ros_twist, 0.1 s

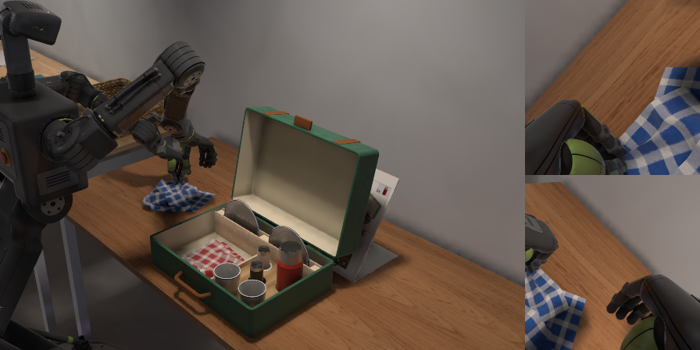R 478 -89 152, -1 1 -100, 98 21 -1, 50, tips 15 14 124, 21 79 125, 4 80 125, -12 80 121, -27 82 109. L 530 85 15, 0 1 -100, -97 23 0, 0, tips 15 -37 125, 22 -50 125, 3 -51 126, -13 -46 122, -28 -49 109. Base. Camera -541 -1508 1021, 60 65 -46, 74 -67 1

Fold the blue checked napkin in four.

right_twist: {linear: {x: 0.000, y: 0.000, z: 0.000}, angular: {x: 0.00, y: 0.00, z: 0.00}}
right_gripper: {position: 0.050}
right_thumb: {thumb_x: 0.000, thumb_y: 0.000, thumb_z: 0.000}
right_index: {index_x: 0.000, index_y: 0.000, index_z: 0.000}
right_middle: {middle_x: 0.000, middle_y: 0.000, middle_z: 0.000}
right_ring: {ring_x: 0.000, ring_y: 0.000, ring_z: 0.000}
right_little: {little_x: 0.000, little_y: 0.000, little_z: 0.000}
left_twist: {linear: {x: 0.006, y: -0.002, z: 0.044}, angular: {x: 0.00, y: 0.00, z: 0.00}}
left_gripper: {position: 0.000}
left_thumb: {thumb_x: 0.000, thumb_y: 0.000, thumb_z: 0.000}
left_index: {index_x: 0.000, index_y: 0.000, index_z: 0.000}
left_middle: {middle_x: 0.000, middle_y: 0.000, middle_z: 0.000}
left_ring: {ring_x: 0.000, ring_y: 0.000, ring_z: 0.000}
left_little: {little_x: 0.000, little_y: 0.000, little_z: 0.000}
cmd_vel: {linear: {x: 0.000, y: 0.000}, angular: {z: 0.00}}
